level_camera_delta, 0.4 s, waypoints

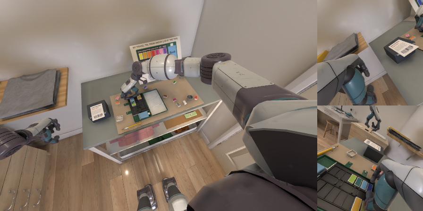R -213 708 546, 2 100 -4, -94 1 -35, 18, tips 24 30 133, 26 82 135, 9 56 79. L -557 621 223, 0 100 -1, 38 -1 -92, 17, tips 24 -32 133, 26 -84 135, 8 -54 93. Camera 733, 0 83 55, 100 0 0

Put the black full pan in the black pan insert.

R500484506500535499499t500502500i499501500m500499509 L500500500500500500501t500500500i500500500m500500500
